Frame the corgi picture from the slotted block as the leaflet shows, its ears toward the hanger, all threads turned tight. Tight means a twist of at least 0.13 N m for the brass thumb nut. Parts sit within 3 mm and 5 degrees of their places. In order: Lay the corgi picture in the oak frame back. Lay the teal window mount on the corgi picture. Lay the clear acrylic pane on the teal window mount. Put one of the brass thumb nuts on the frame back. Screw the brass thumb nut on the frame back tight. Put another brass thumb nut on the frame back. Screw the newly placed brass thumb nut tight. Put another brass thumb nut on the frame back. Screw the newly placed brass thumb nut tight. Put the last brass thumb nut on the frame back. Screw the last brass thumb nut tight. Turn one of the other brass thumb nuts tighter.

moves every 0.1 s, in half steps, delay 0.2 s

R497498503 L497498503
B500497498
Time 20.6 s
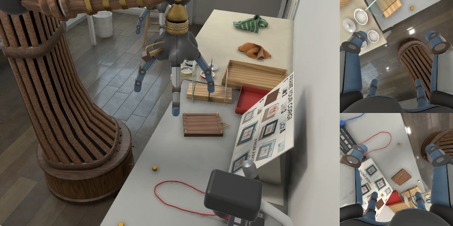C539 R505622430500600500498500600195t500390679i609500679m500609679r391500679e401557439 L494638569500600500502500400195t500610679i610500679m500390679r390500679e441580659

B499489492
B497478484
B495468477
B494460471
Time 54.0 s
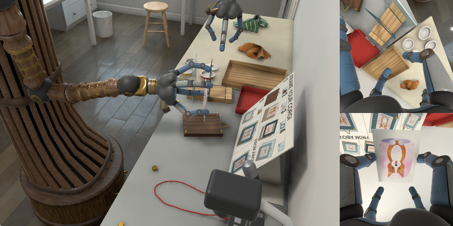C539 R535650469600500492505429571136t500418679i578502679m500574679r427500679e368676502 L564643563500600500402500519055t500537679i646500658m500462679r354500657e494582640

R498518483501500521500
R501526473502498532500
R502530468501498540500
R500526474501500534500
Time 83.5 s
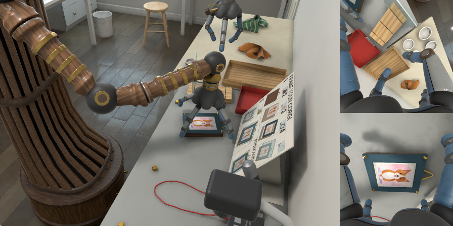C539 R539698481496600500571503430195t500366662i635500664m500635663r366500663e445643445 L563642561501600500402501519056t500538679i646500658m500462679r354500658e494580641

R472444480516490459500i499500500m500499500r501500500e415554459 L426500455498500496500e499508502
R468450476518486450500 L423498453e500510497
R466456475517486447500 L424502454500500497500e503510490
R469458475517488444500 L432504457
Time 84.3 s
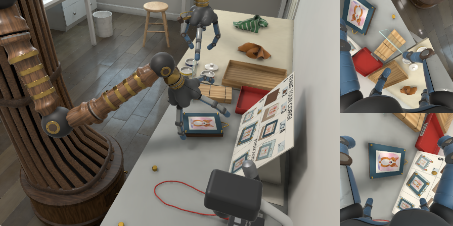C539 R531675472558578526572467439195t500370664i631500665m500630665r370500665e399670445 L534644544506600499402506518056t500538679i646500658m500462679r354500658e494584641

R477466481509494451500 L488520496
R475466483509494451500 L494516498
R477466481510496449500
R477468481509498451500 L497500500
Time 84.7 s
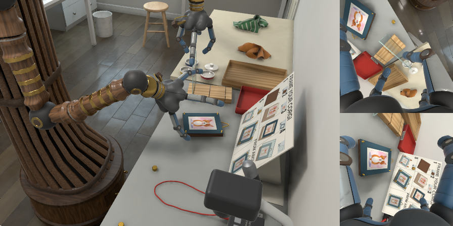C539 R526666469579550535560447440195t500370664i631500665m500630665r370500665e380678469 L531648542506600499402506518056t500538679i646500658m500462679r354500658e494587640

R478472482507498454500
R481476485507498459500
R486478486506500467500
R489482488504500473500
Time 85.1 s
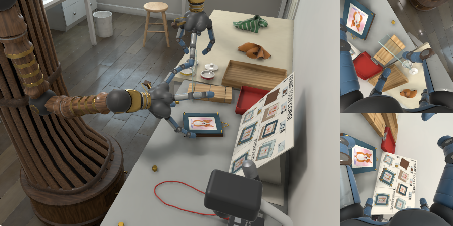C539 R523659465590519539541433438195t500370664i631500665m500630665r370500665e374679488 L531648542506600499402506518056t500538679i646500658m500462679r354500658e493587640

R489488491503500477500e500496526
R491492495504500485500e502498517
hold
R498498499
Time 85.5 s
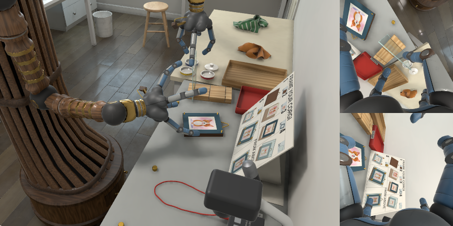C539 R521655463592504539530429436195t500370664i631500665m500630665r370500665e373678493 L531648542506600499402506518056t500538679i646500658m500462679r354500658e493587640

R498498499
Lt500499500m500501500
L498508499t500495500m500505500
L498522499t500495500
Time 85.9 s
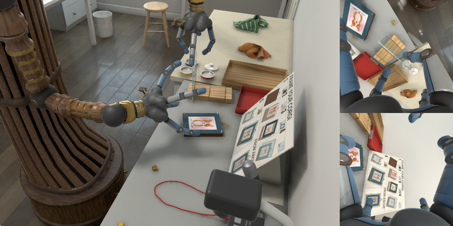C539 R521655463592502539529430435195t500370664i631500665m500630665r370500665e373678494 L531648542506600499402506518056t500538679i646500658m500462679r354500658e493587640

L497530500t500495500m500505500e498510499
L497530500t500498500m500502500
L497526500t500495498i499500501m500506498r501500501
L497526497t500498500i501500500m500503500r500500499
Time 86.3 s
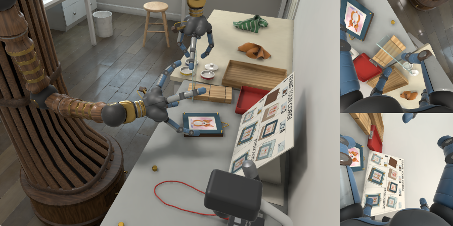C539 R521655463592502539529430435195t500370664i631500665m500630665r370500665e373678494 L531653542506600499402506518045t500532679i646500658m500467679r354500658e493589640

L498516499t500496499i499500501m500506498r501500500
Lt500501501i499500500m500498501r499500499
Li500500499m500499501r497500497
Lt500498500i503500497m500501501r495500496
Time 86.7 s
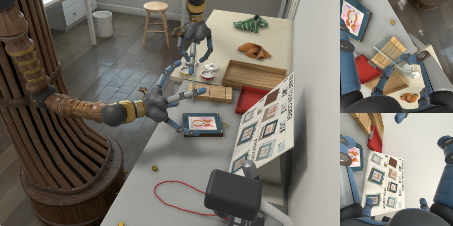C539 R521655463592502539529430435195t500370664i631500665m500630665r370500665e373678494 L531658542506600499402506518036t500528678i645500659m500472678r359500662e493592640

Lt500495500m500504500
Lm500505500
Lt500496500m500505500
Lt500495500m500505500
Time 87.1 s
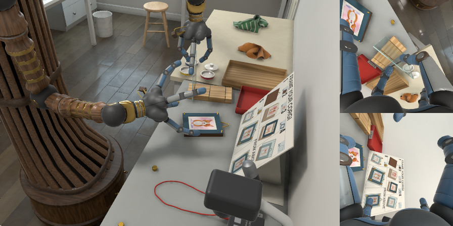C539 R521655463592502539529430435195t500370664i631500665m500630665r370500665e373678494 L531658542506600499402506518032t500525679i642500661m500474679r356500660e492592640

Lm500505500
Lt500495500m500505500
Lt500495500m500505500
Lt500495500m500505500
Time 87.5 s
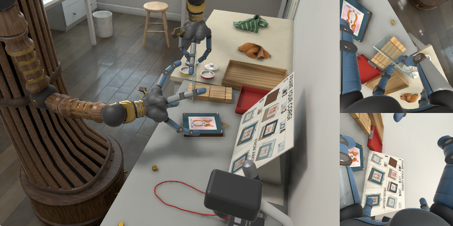C539 R521655463592502539529430435195t500370664i631500665m500630665r370500665e373678494 L531658542506600499402506518021t500520679i642500661m500479679r356500659e492592640

Lt500495500m500505500
Lt500495500m500506500
Lt500495500m500506500
Lt500495500m500506499
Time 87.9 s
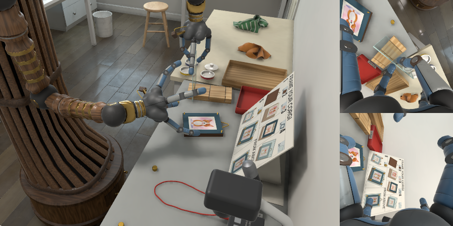C539 R521655463592502539529430435195t500370664i631500665m500630665r370500665e373678494 L531658542506600499402506518008t500513679i642500661m500485679r356500659e492592640

Lt500495500m500506499
Lt500498499m500504498
Lt500494495i502500499m500511493r501500500
Lt500489492i498500502m500518488r505500504
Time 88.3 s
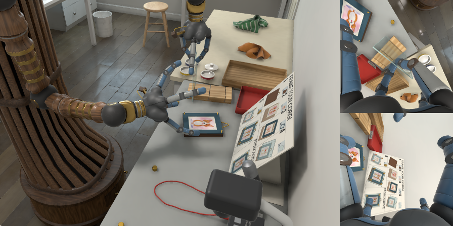C539 R521655463592502539529430435195t500370664i631500665m500630665r370500665e373678494 L531658542506600499402506518000t500509680i642500661m500490680r356500659e492592640

Lt500486491i493500505m500520487r508500506
Lt500487492i492500506r507500505
L501498498i492500506r504500503
L510496498502500507500i492500505r501500500
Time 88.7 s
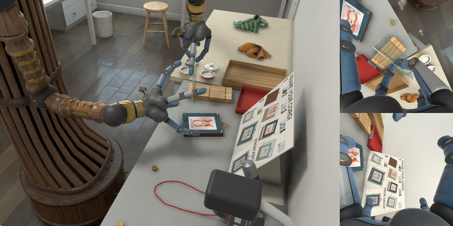C539 R521655463592502539529430435195t500370664i631500665m500630665r370500665e373678494 L531658542506600499402506518000t500508678i636500666m500491678r369500670e492592640

L517494495501500511500i492500505r499500499
L511488496i492500505r499500499
L501484498i492500505
L496476499
